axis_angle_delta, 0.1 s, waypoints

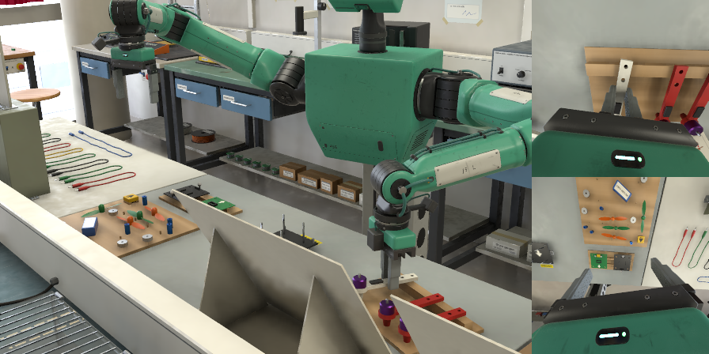R 536 -414 326, 0 0 -100, 0 -100 0, 110. L 598 321 37, 0 0 -100, 61 79 0, 17. Base. Camera 1688 825 680, -76 -56 -33, -58 81 -4

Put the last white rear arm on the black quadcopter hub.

right position: 0.0 -0.1 0.0; rotation: -0.19 -0.98 0.04 0.1
left position: -0.1 -0.7 2.9; rotation: 0.36 -0.04 0.93 0.6; gripper: 0.0
base: 0.0 0.0 0.0
